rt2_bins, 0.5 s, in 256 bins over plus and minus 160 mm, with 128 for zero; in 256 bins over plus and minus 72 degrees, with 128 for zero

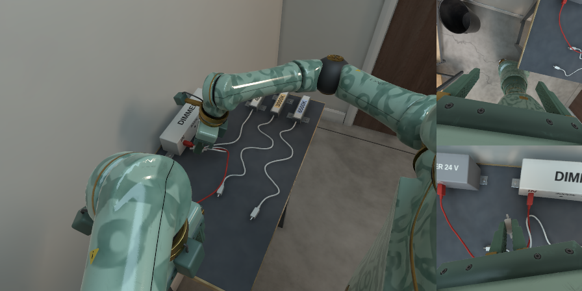R 595 -191 93, 34 12 -93, 32 -95 -1, 12. L 416 161 293, 1 0 -100, 0 -100 0, 110. Base. Camera 272 257 743, 32 -55 -77, -90 -43 -7

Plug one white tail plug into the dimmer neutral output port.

0 147 63 99 129 128 100 255 128 128 128 128 128 128 0 128 128 128
